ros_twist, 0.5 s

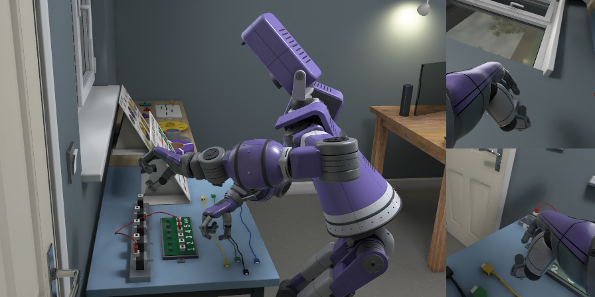R 318 219 64, 0 44 -90, 74 60 29, 14, tips 17 26 107, 17 67 108, 6 43 74, -10 40 66. L 468 425 335, 76 20 -62, -59 62 -52, 14, tips 17 -27 106, 17 -67 108, 6 -44 74, -10 -40 66. Base. Camera 0 1576 843, 20 -92 -32, -97 -22 3

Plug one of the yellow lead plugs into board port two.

right_twist: {linear: {x: -0.057, y: 0.003, z: -0.058}, angular: {x: 0.07, y: 0.50, z: -0.47}}
right_gripper: {position: 0.014}
right_thumb: {thumb_x: 0.000, thumb_y: 0.000, thumb_z: 0.000}
right_index: {index_x: 0.000, index_y: 0.000, index_z: 0.000}
right_middle: {middle_x: 0.000, middle_y: 0.000, middle_z: 0.000}
right_ring: {ring_x: 0.000, ring_y: 0.000, ring_z: 0.000}
left_twist: {linear: {x: 0.000, y: 0.000, z: 0.000}, angular: {x: 0.00, y: 0.00, z: 0.00}}
left_gripper: {position: 0.014}
left_thumb: {thumb_x: 0.000, thumb_y: 0.000, thumb_z: 0.000}
left_index: {index_x: 0.000, index_y: 0.000, index_z: 0.000}
left_middle: {middle_x: 0.000, middle_y: 0.000, middle_z: 0.000}
left_ring: {ring_x: 0.000, ring_y: 0.000, ring_z: 0.000}
cmd_vel: {linear: {x: 0.000, y: 0.000}, angular: {z: 0.000}}
